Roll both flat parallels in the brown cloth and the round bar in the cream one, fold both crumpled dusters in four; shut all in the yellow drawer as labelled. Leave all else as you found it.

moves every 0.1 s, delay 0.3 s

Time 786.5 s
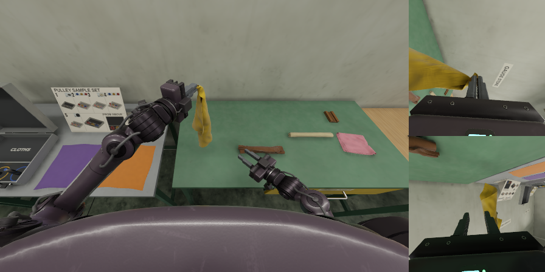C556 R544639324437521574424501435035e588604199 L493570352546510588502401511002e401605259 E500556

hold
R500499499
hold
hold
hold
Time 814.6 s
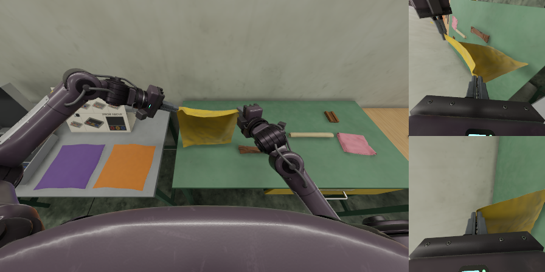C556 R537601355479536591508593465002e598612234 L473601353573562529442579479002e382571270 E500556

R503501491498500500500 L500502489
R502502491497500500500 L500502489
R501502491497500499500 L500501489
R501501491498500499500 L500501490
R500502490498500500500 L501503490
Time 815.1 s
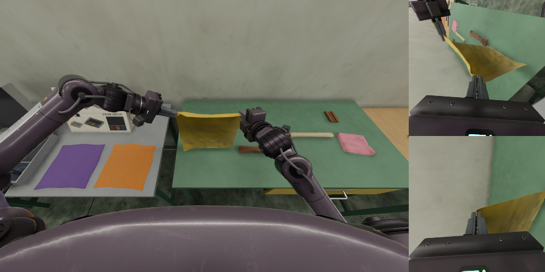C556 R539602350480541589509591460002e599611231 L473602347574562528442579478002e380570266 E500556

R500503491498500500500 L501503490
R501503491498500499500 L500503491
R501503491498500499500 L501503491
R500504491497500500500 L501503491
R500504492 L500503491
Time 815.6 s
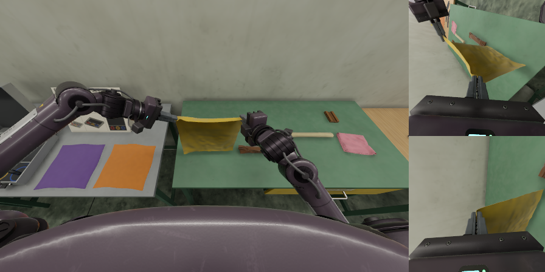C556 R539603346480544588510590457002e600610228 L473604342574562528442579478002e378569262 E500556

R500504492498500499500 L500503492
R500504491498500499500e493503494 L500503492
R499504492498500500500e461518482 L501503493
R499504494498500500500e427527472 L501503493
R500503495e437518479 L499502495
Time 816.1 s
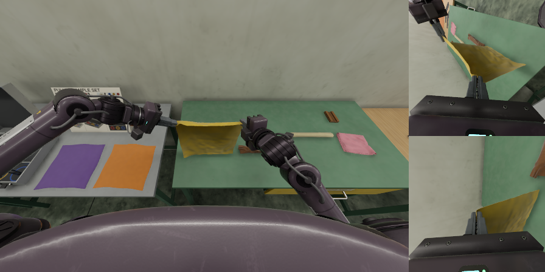C556 R539606341481548586511588453002e599609225 L473606338574562528442579478002e376568259 E500556

Re473506493
hold
L503500500
hold
hold
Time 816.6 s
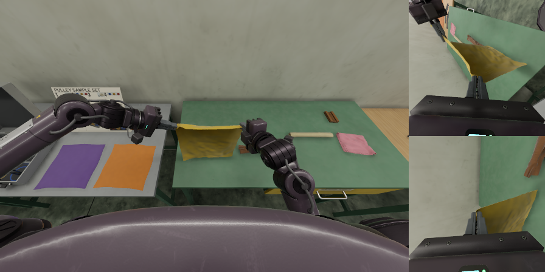C556 R540607340481550585511587452002e578617216 L473607337574561528443579478002e377567258 E500556

hold
hold
hold
R501500499
hold
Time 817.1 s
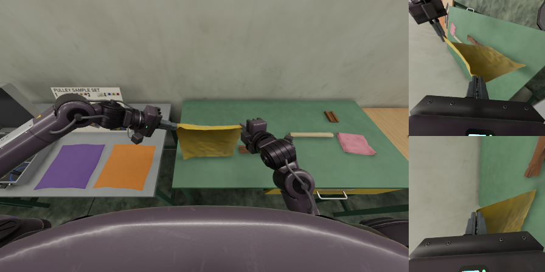C556 R539607340481550585511587452002e578617216 L473607337574561528443579478002e376567258 E500556

hold
hold
hold
hold
hold
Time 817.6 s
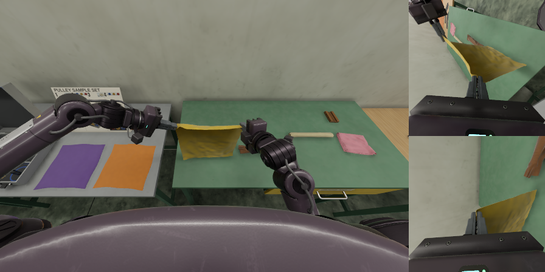C556 R539607340481550585511587452002e578617216 L473607337574562528443579478002e376567258 E500556

hold
hold
hold
hold
hold
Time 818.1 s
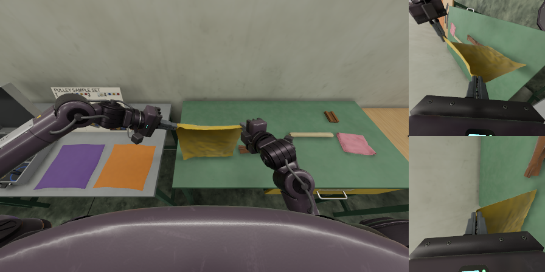C556 R539607340481550585511587452002e578617216 L473607337574561528443579478002e376567258 E500556

hold
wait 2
R501504501 L500504501
R502509504 L500509504
R502511506 L500511507
R501511507 L500510508
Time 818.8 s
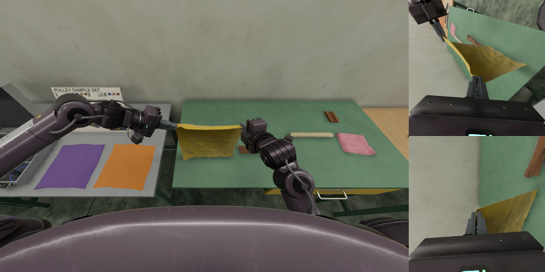C556 R539608341481550585511587452002e578617216 L473609338574561528442579478002e376568258 E500556

R501510508 L500510509500500500500
R501509509 L500509510
R501509511501500500500 L501509511
R501509512 L501509512e506505511
R501509512502500500500 L501509512
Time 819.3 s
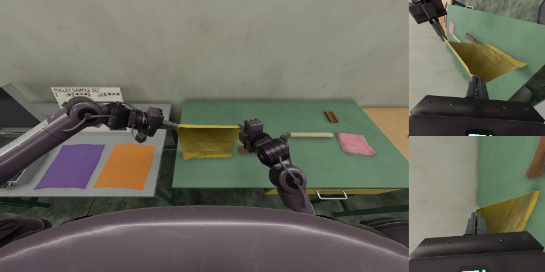C556 R540614346481549585511587452002e578617218 L472615343574561528443579478002e378572261 E500556

R501509513 L501509513
R501510513 L500510513
R501510513501500501500e494504511 L500509513
R501510512 L501509513
R501510512 L501511512
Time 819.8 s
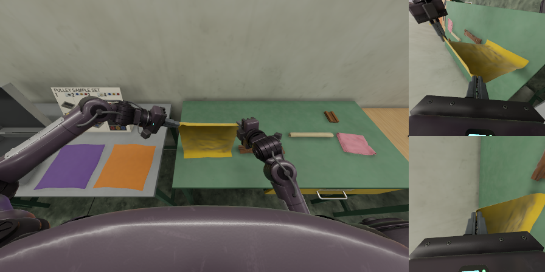C556 R539620354481548586511588454002e578619223 L472620351574561528443579478002e382575266 E500556

R501511512 L500511512
R501511512 L500511512
R501512512 L501511512
R501512512 L501512512
R500512512 L500512513
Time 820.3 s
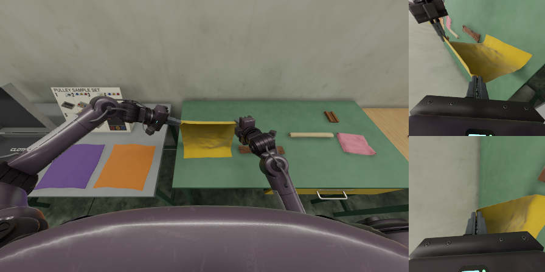C556 R540626361481547586510588454002e576620229 L472626358574561528443579478002e386579272 E500556

R500512512 L501511513
R501512512 L501511512
R501513512 L500513512
R501513512 L500513513
R501513513 L501513513
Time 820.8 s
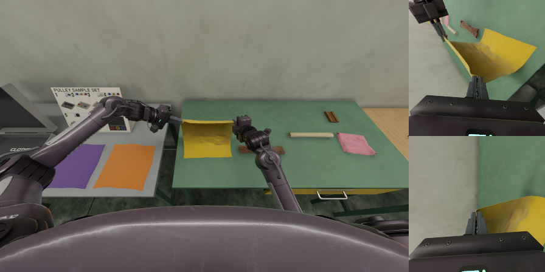C556 R539634369481547586510588454002e575621234 L472634366574561528443579478002e391582277 E500556

R500513513e493502514 L501513513
R501514512 L500513513
R501513512 L500513512
R501514512 L501514512
R501514513 L501514513
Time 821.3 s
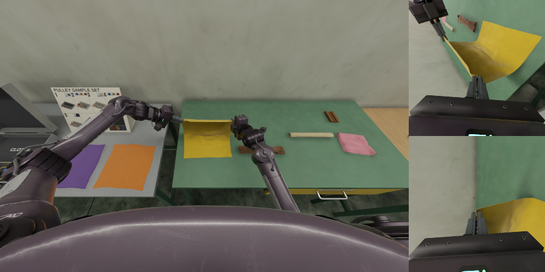C556 R539642377481547586510588454002e573622241 L472642374574561528443579478002e398584283 E500556

R501515513 L500514513
R501515513 L500515513
R500513512 L501514512
R500508507 L501508506
hold
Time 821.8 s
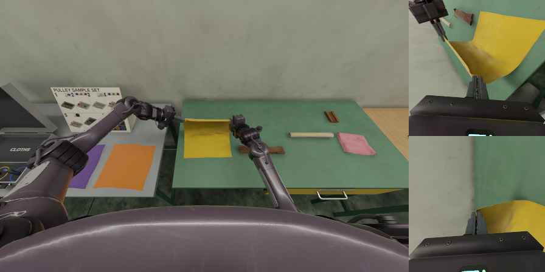C556 R539650384481547586510588454002e571622248 L472650381574561528443579478002e406585290 E500556

hold
L500498497
hold
hold
R502500500
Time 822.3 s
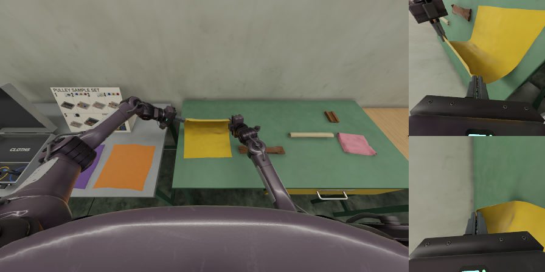C556 R539652386481547586510588454002e571621250 L472652383574561528443579478002e409585292 E500556

L502500499
hold
hold
hold
hold
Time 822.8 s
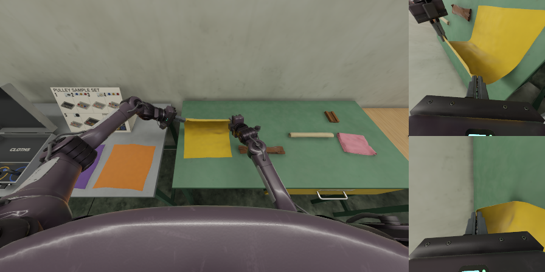C556 R539652386481547586510588454002e571621250 L472652383574561528443579478002e409585292 E500556

L500499499
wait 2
R501502492499500499500 L501501490
R502505485498500499500 L501504481500501501500
R502506482497500500500 L501505478
R502505483497500500500 L501505480500501501500
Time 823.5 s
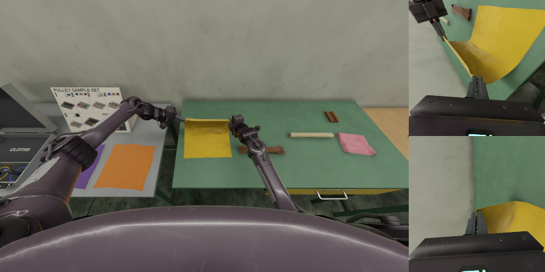C556 R539652385481548586511588454002e571621249 L472653382574561528443579478002e408585291 E500556

R502507484497500499500 L501506482499501501500
R502508486497500499500e498501492 L501507483499502501500e495500495
R502508487497500499500 L500508484e495500495
R501507486497500499500 L501508484500501501500
R501508486497500499500 L501508485500501502500
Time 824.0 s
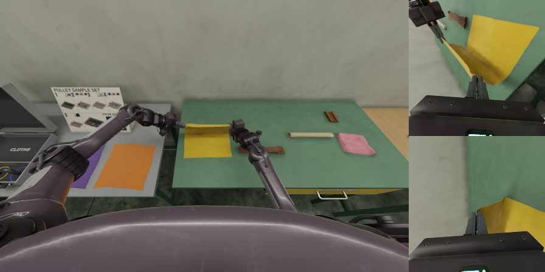C556 R540656377481552583512585449002e572622243 L473656372573563525440577479002e403588285 E500556

R501509486497500500500 L500508486500501502500
R501510487497500500500 L500510486499501501500
R501511488497500499500 L501510487499501501500
R501511488496500499500 L501511488499501502500
R501511488496500499500 L500511488500501502500
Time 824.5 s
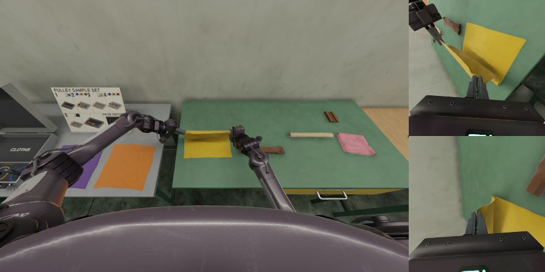C556 R541661370482557580513582445002e573622238 L473661365572565524438576480002e400590281 E500556

R500511488497500499500 L500510488500501502500
R500511488497500499500 L500510488499501502500
R501510489497501500500 L500509489500502502500
R501509490497500500500 L501509490500502502500
R500509491497500499500 L501509491499502502500
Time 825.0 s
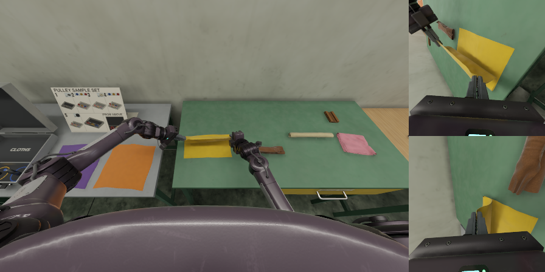C556 R541668364483562577514579440002e574621235 L473668359571568521436574480002e400591278 E500556

R501509491497500499500 L500509491
R501509491497500499500 L500508491500501502500
R501508491497500500500 L500508490500502502500
R500508491497500500500 L500508491500502502500
R500508492497500499500 L501508492500502502500
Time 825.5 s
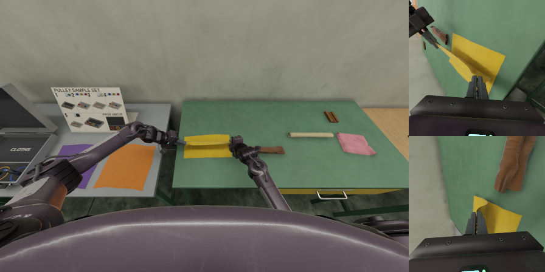C556 R541673359484566573515575435002e574621233 L473673354569570518433572481002e400592277 E500556

R501507492497500499500e496501499 L501507492500502502500
R501507492 L500506492499502502500
R500507493498500500500 L500506492499501502500
R501507493497500499500 L501506493500501502500
R501506493497500499500 L501506493500502502500
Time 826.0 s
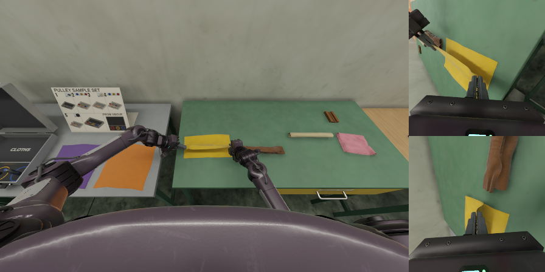C556 R541678355485570569516571431002e573621231 L473678350567572515429569484002e400593277 E500556

R501506493 L500506493500502502500
R500506493498500500500 L500505494500502502500
R500505494498500500500 L501504494
L501502496500501501500
hold
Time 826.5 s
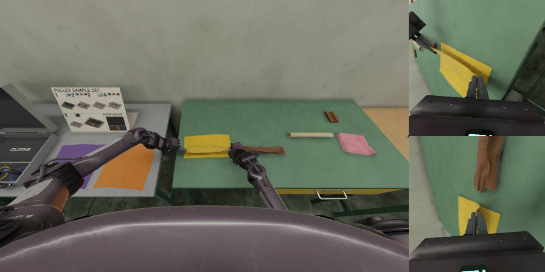C556 R541682352485573567516568429002e574621230 L473682347565575513427567485002e401594277 E500556

hold
hold
L500499499
hold
R500499498 L499499499
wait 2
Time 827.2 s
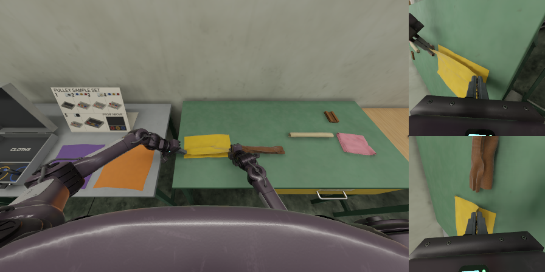C556 R541683351485574566516567428002e574621230 L473683346565575512426566486002e401594277 E500556

hold
R501501497499500500500 L500501498500500501500
R501503494498500499500 L500503496
R501503493498500499500 L500503496500500501500
R500503494498500500500 L500503496
R500502496498500500500 L500502497500500501500
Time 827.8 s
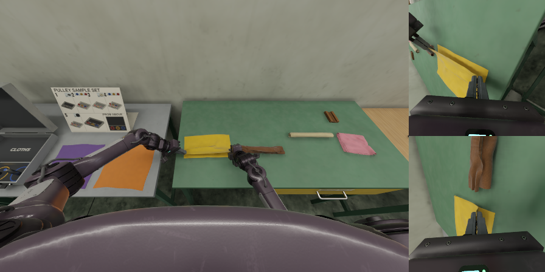C556 R541683349486575564517566427002e574621229 L473684345564576512426565486002e401594277 E500556

R501501497499500500510 L500501498500500501510
R501500498500500500506 L500500499500500501506
hold
L500499499500500500500
hold
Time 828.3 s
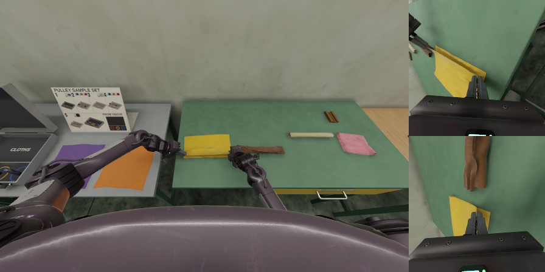C556 R541684348486576563517565426012e574621229 L473685345563576512425564486003e401595277 E500556

hold
R500500499500500500506 L501499499500500500506
hold
hold
R500499499
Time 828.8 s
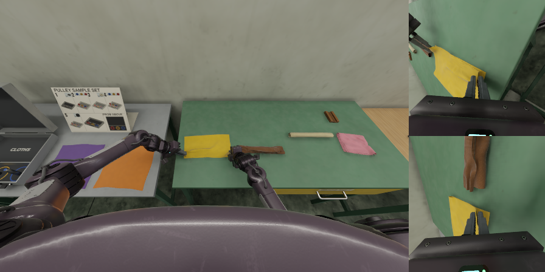C556 R541685348486576563517564425006e574621229 L473685345564576512425565486006e401595277 E500556

hold
hold
R501499499500500500506 L500499499500500500506
hold
R501499498
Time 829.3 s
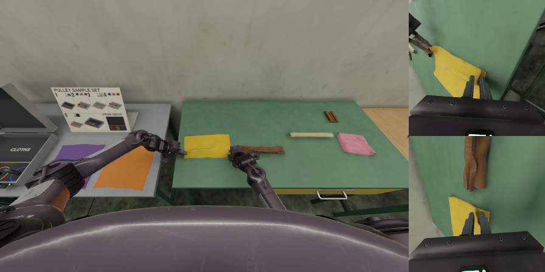C556 R541684348486577563517564425012e574621229 L473685345564576512425565486012e401595277 E500556

R501499495 L498498498
R502498491 L495497498
R502495487 L491496497
R503494485 L488494497e492493499
R503493486 L488492497
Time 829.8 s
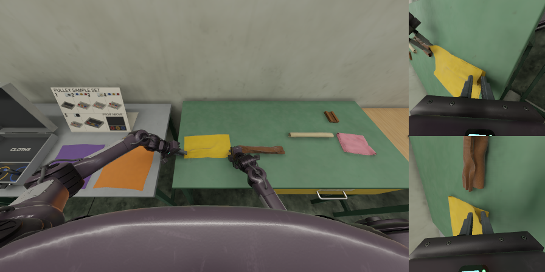C556 R541684346486577563517564425018e574620227 L471684344564576511425565486018e400594276 E500556

R503491490 L489491498
R502488495498501500500 L490488498501500501500
R502486499496501499500 L491485498503500502500
R501480502494501499500e493503508 L492480498505501502500
R501475502491501498500e488505512 L492475499507502503500
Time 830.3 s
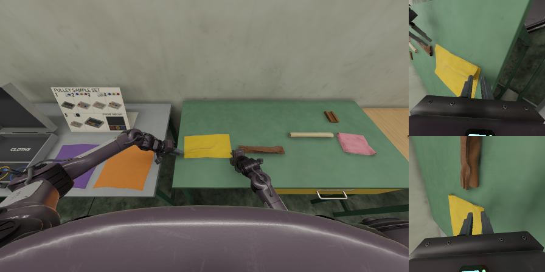C556 R543680341486577562517563424018e577619222 L465680344563577512425564486018e395590274 E500556

R500471504489502498500 L492470499508502504500
R501470506489502498500 L494470498508501504500
R501481503493501498500 L497482499505501503500
R501494500 L500494500
R502499499499500500500
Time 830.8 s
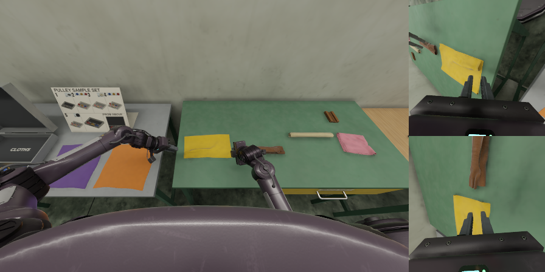C556 R543665343491588548516548414018e570622229 L460665343558579521420560497018e386583268 E500556

hold
L501499498
B501500500
B507497500
R500500500 B519493500
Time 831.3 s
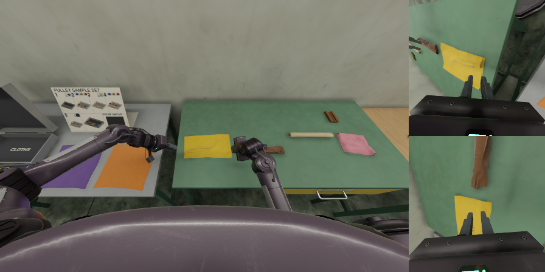C556 R543664343492588546517547413018e568622230 L460665343558579521420559497018e386582267 E500556

L502500502500500500500 B529490500
B534488500
B532489500
B524492500
B511496500
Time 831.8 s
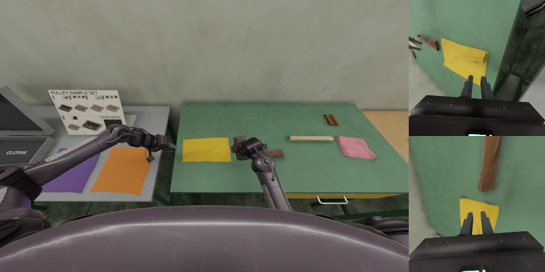C556 R543664344492588546517547413018e569622232 L461665344558579522420560497018e386583269 E500556

hold
hold
hold
hold
hold
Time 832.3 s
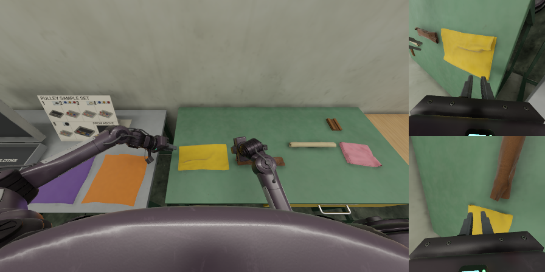C556 R543664343492588546517547413018e569622231 L460664343558579522420560498018e385582268 E500556

hold
hold
hold
hold
R498501503496501500503 L501492496504501500500
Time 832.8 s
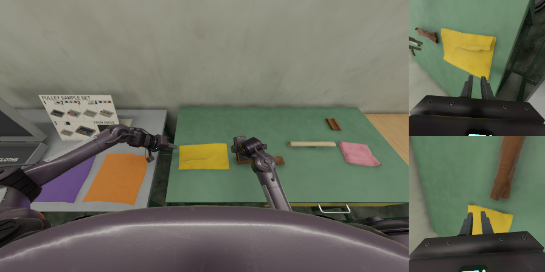C556 R543665343492589546517547413018e568622230 L460665343558579521420560497018e386582266 E500556

R495504509492502499500 L503486496508502500500
R493505510490503499500 L503485495510503500500
R494505508490503499505 L503485494511503500500
R495504507492503499500 L503484493511503499500
R495504507492502499500 L504484492511503499500
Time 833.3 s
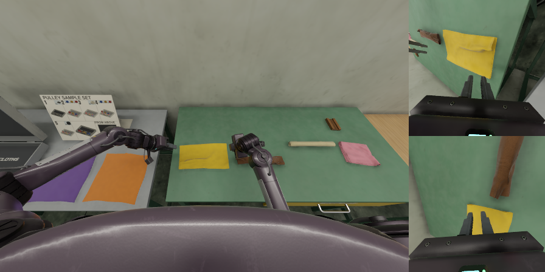C556 R540666347494593535514536408019e565623238 L461659341559576529420559507018e383580263 E500556

R496504507492502499500 L504485492511503500500
R496504507493502499503 L504486493511503500500
R496505507494502499500 L504487494512503499500
R497505506494502499500 L504487494512503500504
R498504505495502500500 L503488493512503502500
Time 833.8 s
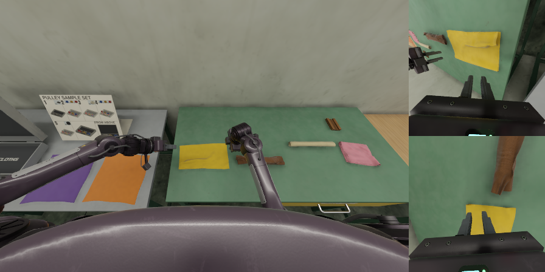C556 R538669351497597522511522403026e560622251 L462652338561569540421557523018e378574256 E500556

R498504506496502500500 L504488492512502503507
R498504506496502500500 L504488492513501503500
R498505505496502500500 L504489493513501504503
R498505505496502500500 L504489493513500504500
R498505506496502500500 L504489493513500504503
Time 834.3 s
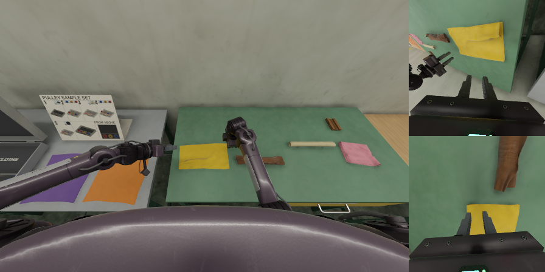C556 R536672355499599512507512401026e557620260 L464645335560560553420545540028e375569250 E500556

R498505505497502500500 L504490493513501504500
R499505504497502500500 L504490493514501504503
R499506505497502500500 L504490492514501504500
R499506505497501500500 L505490492514501504503
R500506504498501500500 L505490492515501504500
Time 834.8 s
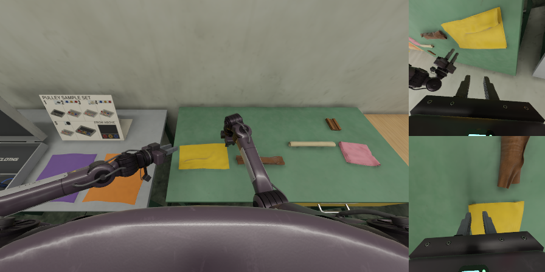C556 R534676358500600504503504400026e555618267 L466639331556549567418526550034e374567246 E500556

R500506504498501500500 L506491492515501504503
R500506504 L506491492515501505500
R500505504499501500500 L505492492514501505500
R501504501 L503495495509500503500
hold
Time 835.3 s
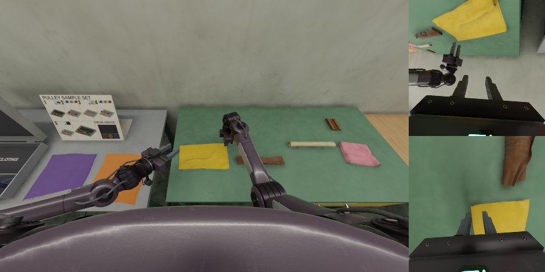C556 R534679362500600500501500400026e553615273 L468635328554534577417504556040e375570243 E500556

L501499499
hold
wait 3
L502500499
hold
hold
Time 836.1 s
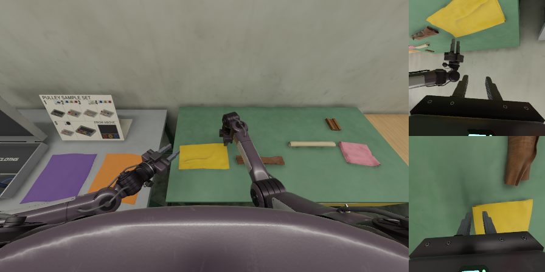C556 R534680362500600500501500400026e553615274 L468634327553531579417500556040e375572243 E500556

hold
R500506500
R499512500500500500497
R500513500
R500511500
R501510500
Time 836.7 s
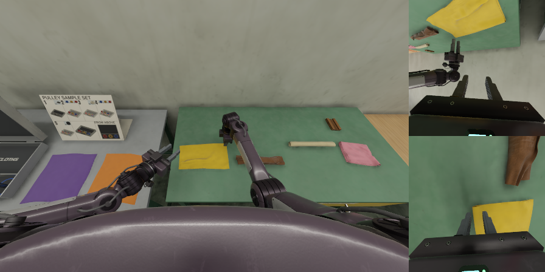C556 R533683362500600500501500400026e553614275 L468634327553531579417500556040e375572243 E500556

R501508499
R501506498
R501504499
R501502499
hold
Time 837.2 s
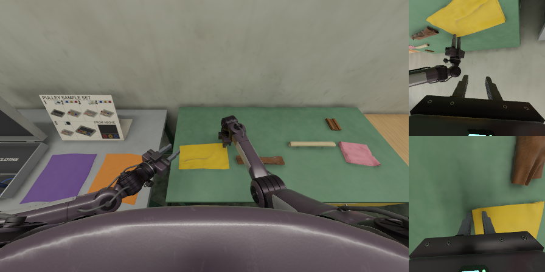C556 R533688363500600500501500400023e553613276 L468634327553531579417500556040e375572243 E500556

hold
hold
R501502498501500500496
L501499499
R501502498500500500492
hold
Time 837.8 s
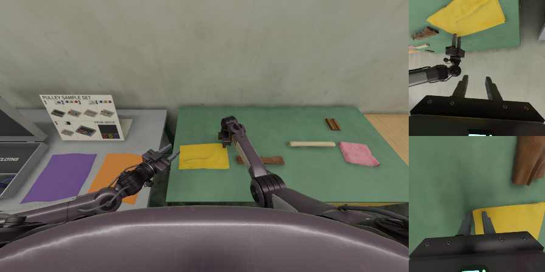C556 R533689363500600500501500400023e553613277 L469634327553531579417500556040e375572243 E500556

R501502497
hold
hold
hold
hold
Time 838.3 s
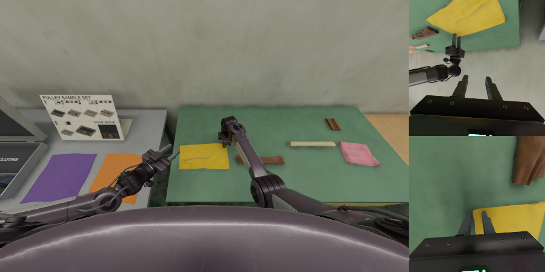C556 R533688363500600500501500400023e554613277 L468634327553531579417500556040e375572243 E500556

hold
R501502499500500501496
R501502498
R501502498501500500497
R501502497
